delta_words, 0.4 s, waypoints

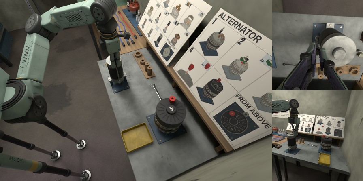R -117 470 490, 0 100 0, -41 0 91, 7. Base. Camera 679, -3 82 57, 100 4 0

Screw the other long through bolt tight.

R right 1 away 1 cw 52 close 7 B500500500
